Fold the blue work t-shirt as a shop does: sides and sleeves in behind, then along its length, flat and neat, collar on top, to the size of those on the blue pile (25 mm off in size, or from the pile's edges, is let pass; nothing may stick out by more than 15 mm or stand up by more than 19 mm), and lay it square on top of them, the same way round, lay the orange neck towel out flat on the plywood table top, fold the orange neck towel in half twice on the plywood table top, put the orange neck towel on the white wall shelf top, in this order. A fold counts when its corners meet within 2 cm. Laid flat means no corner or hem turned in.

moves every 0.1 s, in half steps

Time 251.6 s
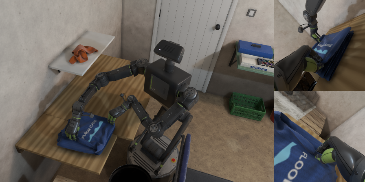C541 R418819484498600494469493405001t516536625i522552626m503551627r487549622l472549609e454765581 L474816524468592478576539551000t515463625i522448626m503448625r487452622l472451609e552787484

Rt506547472
Rr502493496
hold
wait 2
Rr501496498
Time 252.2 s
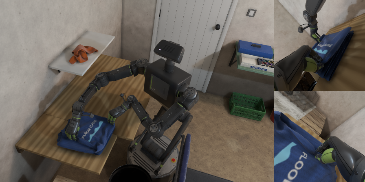C541 R418819484498600494469493405000t516536625i522552626m502550626r488547621l472549609e454765581 L474816524468592478576539551000t515463625i522448626m503448625r487452622l472451609e552787484

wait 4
R502498500
R500492498498500500500
R498484496496500502500
R498478496496500502500
R498478496496500502500e496488500
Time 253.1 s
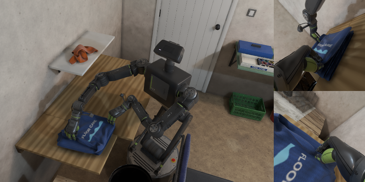C541 R418817483497600491469491405000t516536625i522552626m502550626r488546621l472549609e454765581 L474816524468592478576539551000t515463625i522448626m503448625r487452622l472451609e552787484

R500484496
hold
hold
hold
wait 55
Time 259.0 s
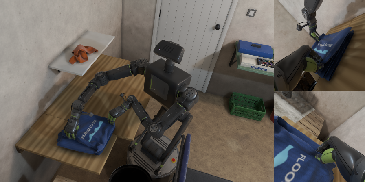C541 R417816483497599490469490405000t516536625i522552626m503550626r488546620l472549609e454764581 L474816524468592478576539551000t515463625i522448626m503448625r487452622l472451609e551787483

R502498496
R501498492498498500500
R499496488
R499496488
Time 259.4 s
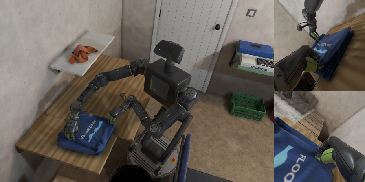C541 R417816481497599490470489405000t516536625i522552626m503550626r488546620l472549609e454764579 L474816524468592478576539551000t515463625i522448626m503448626r487452622l472451609e551787483

R501496488
R499496490498502502500
R499496490
R501498488
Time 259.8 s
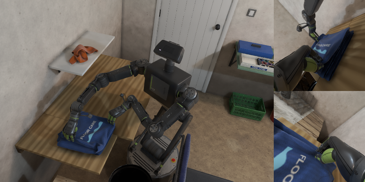C541 R416816479497599489469488406000t516536625i522552626m503550626r488546620l472549609e455764577 L474816524468592478576539551000t515463625i522448626m503448626r487452622l472451609e551787483

R499498488
R499496490
hold
R502496498
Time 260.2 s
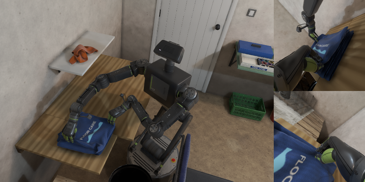C541 R415816477497599489469488406000t516536625i522552626m503550626r488546620l472549609e456764574 L474816524467592478576539551000t515463625i522448626m503448626r487452622l472451609e551787484

hold
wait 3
R502502502 L502504500
R502506504 L502510500e507514509
R501508506 L502514500e511522511
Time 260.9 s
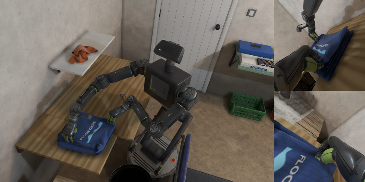C541 R415817477497599489469488406000t516536625i522552626m503550626r488546620l472549609e456764574 L473817524467592478576539551000t515463625i522448626m503448626r487452622l472451609e552788484

R501508506 L502512500e511520511
R502506504 L502506500e505512507
hold
L502500500
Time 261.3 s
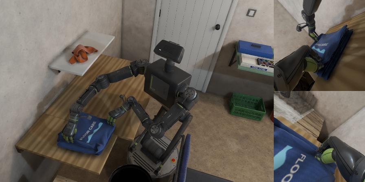C541 R415818478496599489469488406000t516536625i522552626m503550626r488546620l472549609e456765574 L473819524468592478576539551000t515463625i522448626m503448626r487452622l472451609e554791485

hold
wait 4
R502498498t505543476i496474487m503488493r500499499l500501500 L506498503t506458476i497525487m502512493r500499500l500499500
R502496496t502525489i498491496m502500497r499509501l499508501 L508498505t503476489i498510495m501501497r500491501l498492501
R501496494t500499498i499509499m501514500r498517503l499516501 L508498505t500502498i500489500m500487499r499484500l499481501
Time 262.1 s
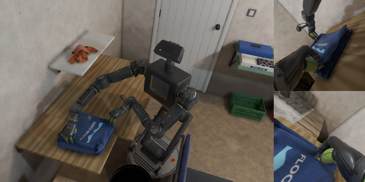C541 R415818477496599489469488406001t516537625i521554627m502552626r488550621l471554610e456765574 L474819524467592478576539551001t515462624i521446626m506446625r487448622l471446610e554792486

R501496494t499487499i499517499m501517500r498522501l501521500 L508498505t499514500i500483500m498484500r500483500l500479500
R503496494498498500500t499484500i500518499m502518500r500516500 L510498503t500518500i501481499m499484500r501488499
R503494494t499484500i500513499m501511500r501510499l501508499 L510498503t500515501i500488498r501491500l501493499
R503496494t500494501i500504500m501504500l500503500 L508498503t500505500i500497499m500497500
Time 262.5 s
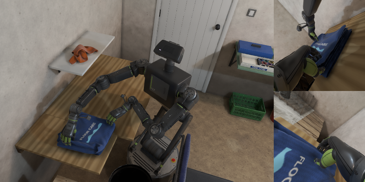C541 R414818476497599488470487405035t515521624i521572625m504571625r487570621l472572609e457765572 L475819525468592478576539551035t515478624i521427625m504429625r488431622l472428610e554792486

R501496494t500500501i500499500 L508498503
R500496496 L508498503i500502501
R502494496 L508498503t500499500
Rt500502499 Li500501500
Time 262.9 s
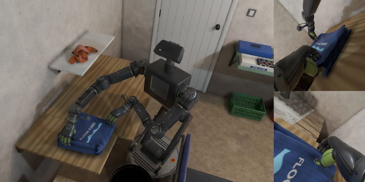C541 R414817475497599488470487405033t515522625i521570625m504570626r488571621l472573609e458765570 L476819526468592478576539552033t515477624i521429626m504429625r487430622l472427609e554792486

R504496498
hold
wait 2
R504480502 L502494502
R504464504 L502488502
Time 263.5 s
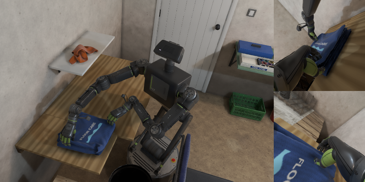C541 R414816475497599488470487405032t515524624i521570625m504570626r488571621l472573609e457764570 L476819526468592478576539552032t515477624i521430625m504429625r487430622l472427609e554792486

R504458504500504502500 L504484502
R506462505500510502500 L504480500
R506472505500518500500 L504478500
R506480505500526502500 L502476500
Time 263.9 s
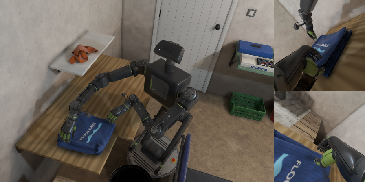C541 R414809476495599488463487408032t515524624i521570625m504570626r488571621l472573609e455761574 L476815526468592478576539552032t515477624i521430625m504429625r487430622l472427609e553791486

R503484506500530502500 L502476500
R505486507500532502500 L502476500
R503486506500534502500e496482500 L504478500500504498500
R504486504500534502500e499484494 L504480498502506496500
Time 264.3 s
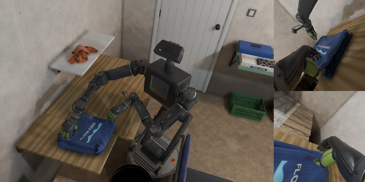C541 R414806477492599489443486419032t515524624i521570625m504570626r488571621l472573609e454758576 L476811526468592479577538551032t515477624i521430625m504429625r487430622l472427609e552790486

R504486504498534502500 L504482496503506494500
R506488503498534502500 L505482494503506494500e498484486
R504490504500534502500 L507482493503506494500e498478480
R504490504500536502500 L507484491502506496500e500478478
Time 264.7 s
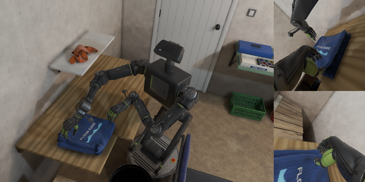C541 R414804478488599491424485436032t515524624i521570625m504570626r488571621l472573609e454757574 L477807525471594482581534548032t515477624i521430625m504429625r487429622l472427609e552787483

R504492504500534502500 L509484491502508496500e501478476
R504492502500534504500 L509484491505508494500e503478476
R502494504500534504500 L509486489505506494500e504482478
R502494502498534502500 L511488489503506494500
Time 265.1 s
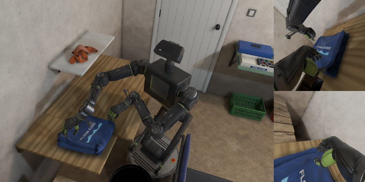C541 R414803479484599494411483458032t515524624i521570625m504570626r488571621l472573609e456756569 L478805523474595486585530544032t515477624i521430625m504429625r487429622l472427609e553782478

R500496504500532502500 L511490487503506494500
R502496502500530502500 L511492487502506496500
R502496500500524502500 L509494489502504496500
R502496500500520502500 L507496489502504496500
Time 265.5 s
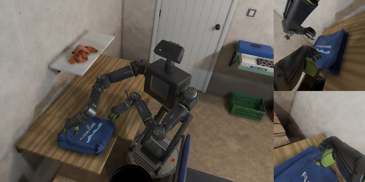C541 R414803479483598497404482479032t515524624i521570625m504570626r488571621l472573609e459757563 L480803521477597489587526541032t515477624i521430625m504429625r487429622l472427609e555781474

R502496502500516500500 L507496493
R502496502500512500500 L507496495500502498500
hold
R502498500500502502500 L504498498
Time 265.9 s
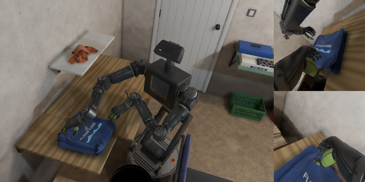C541 R414803479483598498402482487032t515524624i521570625m504570626r488571621l472573609e460757561 L481803520478597490589524540032t515477624i521430625m504429625r487429622l472427609e556781473

hold
hold
hold
Re505512494
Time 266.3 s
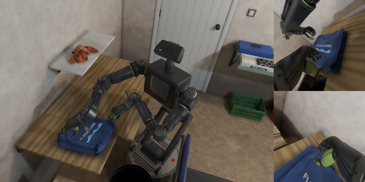C541 R413803479482598498402482488032t515524624i521570625m504570626r488571621l472573609e461757560 L481803519478597490589524540032t515477624i521430625m504429625r487429622l472427609e556781473

Re509528495
Re513540493
Re515540494
Re517538490
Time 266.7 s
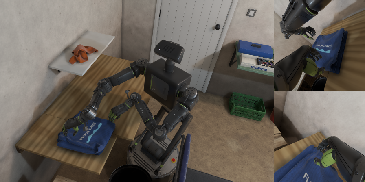C541 R413803479482598498402482488032t515524624i521570625m504570626r488571621l472573609e463764560 L481803519478597490589524540032t515477624i521430625m504429625r487429622l472427609e556781473

Re519538488
R504498500500500500500e520534486
Re522532486
Re524530485
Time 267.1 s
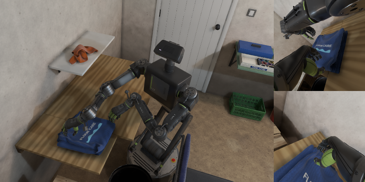C541 R413803479482598498402482488032t515524624i521570625m504570626r488571621l472573609e467772558 L481803519478597490589524540032t515477624i521430625m504429625r487429622l472427609e556781473

Re528532483
R504500500
Re511510491
hold
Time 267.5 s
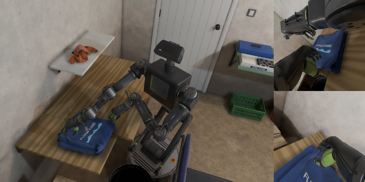C541 R413803479482598498402482488032t515524624i521570625m504570626r488571621l472573609e470776556 L481803519478597490589524540032t515477624i521430625m504429625r487429622l472427609e556781473

hold
hold
R501496508500496500500t500495500i500504500m500505500r500504500l500504500 L502500502t500504500i500495500m500496500r500495500l501495500
R502496518500488500500 L500502502500498502500
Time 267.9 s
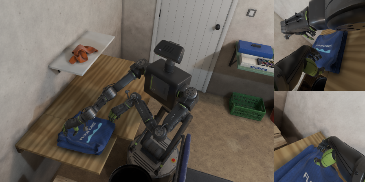C541 R413803480482598498403482487033t515523624i521571625m504571626r488572621l472574610e470777557 L481803519478597490589524540034t515477624i521429625m504428625r487428622l472426609e556781473

R503498528500482500500 L500504504
R504498535500476500500m500501500 L499506506500496500500i500499500
R505498545500472500500 L497508506500496500500
R506500555500468500500 L497510506500494500500
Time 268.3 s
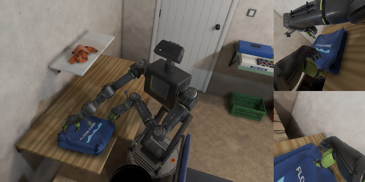C541 R414803487482598495406482470041t515519624i521574625m504575626r488575621l472577610e466783569 L480805520478597489587524542040t515481624i521425625m504425625r487425622l473423609e555782474

R510502559498464500500 L497510506500494500500
R511500562498462500500 L497508506500494500500
R513502566500464500500 L498508504500494500500
R515502568500464502500 L498510504500494500500
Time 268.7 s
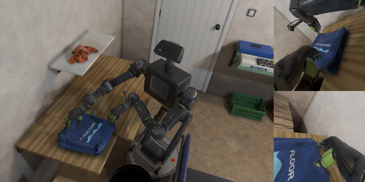C541 R416804501484598489418481446041t515519624i521574625m504575626r488575621l472577610e463788590 L479807521479597488585524546040t515481624i521425625m504425625r487425622l473423609e554783477

R519504568500462500500 L497510506500494500500
R519504564500466500500 L497508506
R512500540500480500500e495488560 L500504502500498502500
R505498513 L502500500
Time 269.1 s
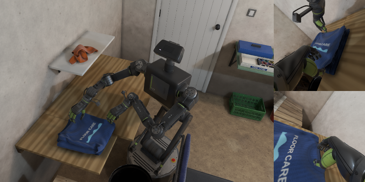C541 R419805513485598486432479429041t515519624i521574625m504575626r488575621l472577610e462787608 L478809523479597488584524549040t515481624i521425625m504425625r487425622l473423609e553785479

R504498498500498498500
hold
hold
hold
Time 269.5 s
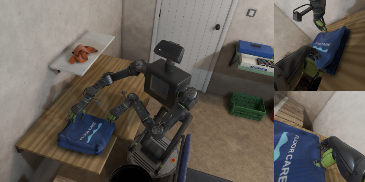C541 R419805513486598486433480429041t515519624i521574625m504575626r488575621l472577610e462786608 L478810522479597488584525549040t515481624i521425625m504425625r487425622l473423609e553785479

hold
R502498502
hold
hold
hold
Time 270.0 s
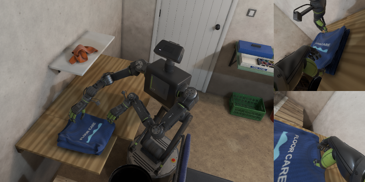C541 R419806513486598486433480429041t515519624i521574625m504575626r488575621l472577610e462786609 L478809522479597488584525549040t515481624i521425625m504425625r487425622l473423609e553785479

R510502533500486502500 L500504502500498500500e494492501
R521508567500470504500 L497508506500494500500e487488505
R525512583499464506500 L497508510500494500500e485488506
R527514581499464506500 L499508508500494500500e489490505
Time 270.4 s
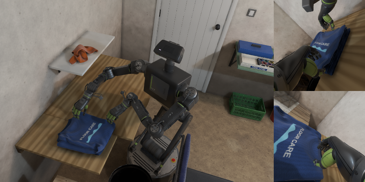C541 R422808527486597482449477417041t515519624i521574625m504575626r488575621l472577610e463782625 L477812524479597487582524552040t515481624i521425625m504425625r487425622l473423609e551783480

R526514573500468504500 L500508502e493496505
R523514563500474502500 L498506500500496500500e495500508
R519512548500480502500 L500506502
R514506536500484502500 L500502502500498500500
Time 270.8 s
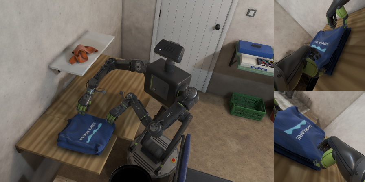C541 R427811539486597479466476409041t515519624i521574625m504575626r488575621l472577610e467771642 L477813524480597486581524554040t515481624i521425625m504425625r487425622l473423609e550782481

R508502519
L502498500
hold
hold
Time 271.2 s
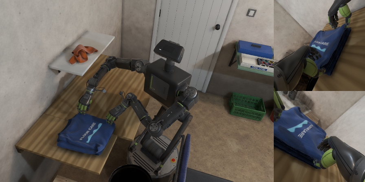C541 R427812541487597479468476409041t515519624i521574625m504575626r488575621l472577610e467768644 L476813524480597486581524554040t515481624i521425625m504425625r487425622l473423609e550783481

hold
R502502500 L502500500
R502506500 L502502500
R502508498502500500500 L502506500
R502510496 L502510500
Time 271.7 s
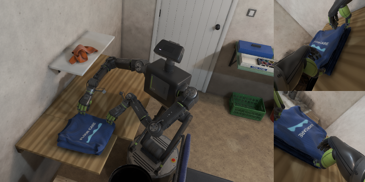C541 R427813541487597480467476408041t515519624i521574625m504575626r488575621l472577610e467769644 L476814524480597486581524554040t515481624i521425625m504425625r487425622l473423609e550783481

R502512496 L502512498
R502514496500498500500 L502512498502500500500
R502514496 L502510500
R502512496502500500500 L502510500
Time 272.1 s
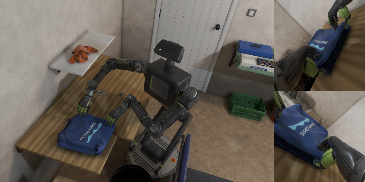C541 R427817540487597480468477408041t515519624i521574625m504575626r488575621l472577610e467772642 L476817524480597487581524554040t515481624i521425625m504425625r487425622l473423609e551785482

R502512496 L502510500
R500512496 L502510498500498500500
R500508496500500500500 L502508498
R502506498 L502504500
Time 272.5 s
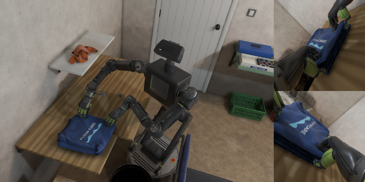C541 R426820539487597481468478408041t515519624i521574625m504575626r488575621l472577610e467774641 L476820524480597487580524555040t515481624i521425625m504425625r487425622l473423609e552786482

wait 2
L502498500
Ri500501500
Rt500505500i500495500m500495499r500495500l500496500 Lt500495500i500505500m500504500r500506500l500503500
R500498496i500495500 L500498498498500502500
